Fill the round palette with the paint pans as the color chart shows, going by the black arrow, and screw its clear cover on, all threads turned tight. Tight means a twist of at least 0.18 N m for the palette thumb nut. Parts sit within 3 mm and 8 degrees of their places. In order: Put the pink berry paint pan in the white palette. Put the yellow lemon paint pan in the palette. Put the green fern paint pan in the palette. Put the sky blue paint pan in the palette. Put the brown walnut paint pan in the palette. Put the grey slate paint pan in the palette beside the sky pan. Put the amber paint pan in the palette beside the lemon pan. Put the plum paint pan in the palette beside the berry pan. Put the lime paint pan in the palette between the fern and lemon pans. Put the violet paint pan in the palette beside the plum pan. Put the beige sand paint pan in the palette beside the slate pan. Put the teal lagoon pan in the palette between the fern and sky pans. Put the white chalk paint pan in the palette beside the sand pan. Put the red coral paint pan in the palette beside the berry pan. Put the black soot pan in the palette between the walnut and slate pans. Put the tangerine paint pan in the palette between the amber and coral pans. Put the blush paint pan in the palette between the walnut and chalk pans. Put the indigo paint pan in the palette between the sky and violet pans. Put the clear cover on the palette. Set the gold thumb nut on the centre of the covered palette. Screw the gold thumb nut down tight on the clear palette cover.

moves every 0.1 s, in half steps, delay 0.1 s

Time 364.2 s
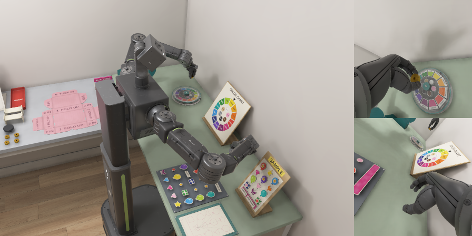C540 R584788526500600500487500599044t512511605i520568605m505568605r492534555l482533550e541728450 L533770681500600500454500411018t513476604i520446605m506445605r491464547l482465543e448716680

L510590549500464500500
L499604547500450500500
L486606540500440500500e558522494
L467600530502438500500e548518494
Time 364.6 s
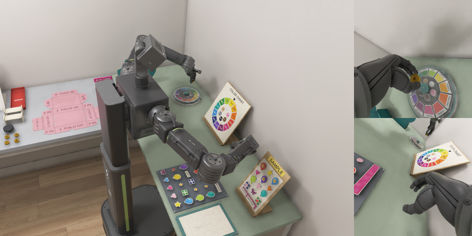C540 R584788526500600500487500599044t512511605i520568605m505568605r492534555l482533550e541728450 L534784689500600499474499404018t512477604i520447605m506445605r491464547l482465543e455718680

L458588524502446500500e536522495
L462576515502462500500e525528497
L474564509500478500500e519528498
L485542503500490500500e511514498
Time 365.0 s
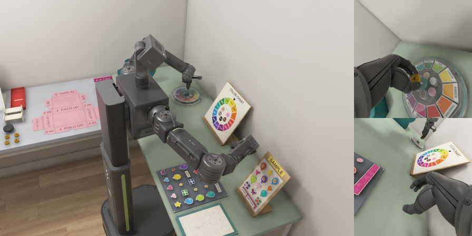C540 R584788526500600500487500599044t512511605i520568605m505568605r492534555l482533550e541728450 L529799692499600499502499400018t512477604i520447605m506445605r491464547l482465543e461721679

L494522501
L498506500
hold
Lt501487496
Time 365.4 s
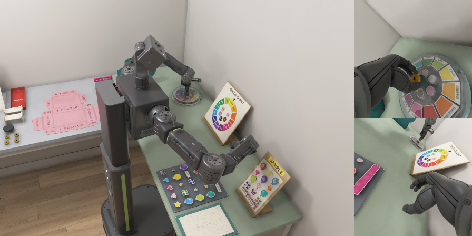C540 R584788526500600500487500599044t512511605i520568605m505568605r492534555l482533550e541729450 L528803693500600499505499400018t512477604i520447605m506445605r491464547l482465543e462723679

hold
L498500500
L498502500
L498504498
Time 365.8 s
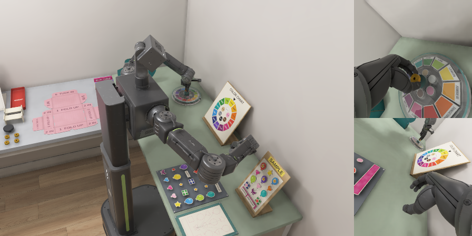C540 R584788526500600500487500599044t512511605i520568605m505568605r492534555l482533550e541729450 L528803693500600499505499400018t512476604i520447605m506445605r491464547l482465543e462723679

L498506498
L498508500
L498508500
L498508500
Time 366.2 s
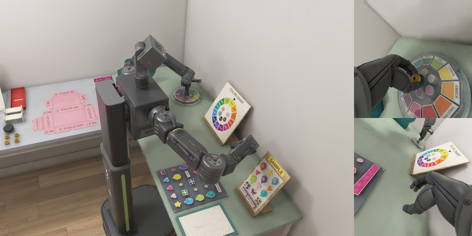C540 R584788526500600500487500599044t512511605i520568605m505568605r492534555l482533550e541729450 L528804693500600499505499400018t512476604i520447605m506445605r491464547l482465543e463724679

hold
hold
hold
L496504499500522498500t502480493i499506498m499512495
L496504499502546498500t503477491i498508497m499513494
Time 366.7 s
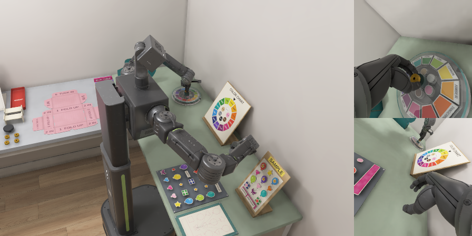C540 R584788526500600500487500599044t512511605i520568605m505568605r492534555l482533550e541729450 L528805692500600499505499400018t512476604i520447605m506445604r491464547l482465543e463724679

L496504499500580498500t503475491i498509498m499514494
Re502498502 L496504501500604500500i498509497e405522513
L496502501500620500500t500475490i499510497
L496504501500628498500t500477491
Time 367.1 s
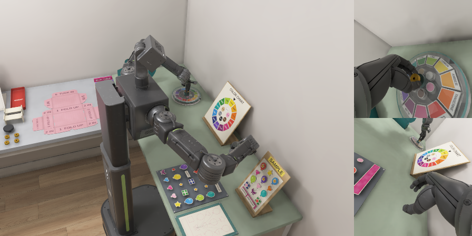C540 R584788525500600500487500599044t512511605i520568605m505568605r492534555l482533550e541729450 L528805692500600500469500405016t515475604i520447605m505446604r491464547l482465543e454725681

L496504501500630498500t499479492i499508497m500512495
L496504501500630498500t498481493i499507498m500510496
L496504501500618498500t498483495i499506499m500510497
L497502504501604496500t498484495e489498502
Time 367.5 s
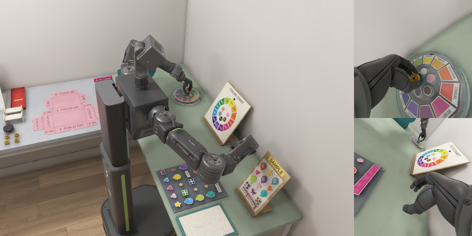C540 R584788525500600500487500599044t512511605i520568605m505568605r492534555l482533550e541729450 L528805692498600499414498448016t514475604i521447605m505445604r491464547l482465543e441726681

L499502506501594496500t499485495m500511496
L499502506501592496500t499487496i498505498m500510497
L499502504501596496500t498489497i499504499m500508498
L499502504499604496500t496489497m500508497
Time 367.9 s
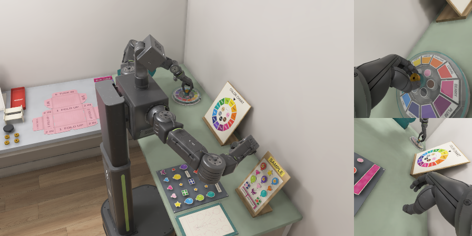C540 R584788525500600500487500599044t512511605i520568605m505568605r492534555l482533550e541728450 L527805692498600500400498502016t514475604i521447605m505445604r491464547l482465543e440727681

L500502502499616496500t496487496i499506498m500509497
L500502502496624497500
L500502502496628497500t496488496e611534488
L500502500496616497500t496487495
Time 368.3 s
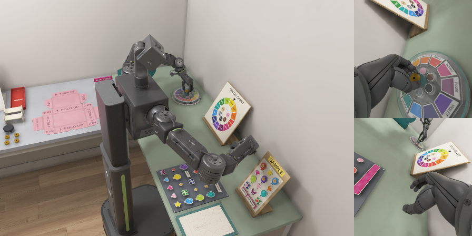C540 R584788525500600500487500599044t512511605i520568605m505568605r492534555l482533550e541728450 L527805692499600501419498559017t515475604i521447605m504445605r491464547l482465543e448733681

L502502500498598498500t496485495i498507498m500510496
L500502500498566498500t496484495m500511496
Lt496481493i498509497m500512495
hold
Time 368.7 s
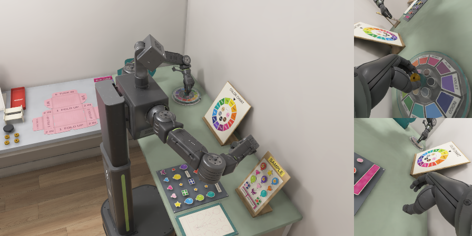C540 R584788526500600500487500599044t512511605i520568605m505568605r492534555l482533550e541728450 L527805693501600500464500593017t514475604i521447605m504445605r491464547l482465543e463737678

Lt496482494
Li498508498m500511496
hold
Lt497489497i499505499m500507498
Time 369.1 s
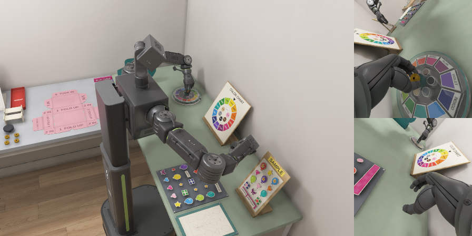C540 R584788526500600500487500599044t512511605i520568605m505568605r492534555l482533550e541728450 L527805692501600500470500595017t514475604i520447605m504445605r491464547l482465543e465737678

L502500500500498500500t500498500i500501500m500501500
L502500498500488500500t500501500i500499500m500499500
L502498498500466500500t500501500i500498500m500499500
L502498498500438500500t499501500m500498500e444484515
L500498500500408500500t499501500i500498500m500497500
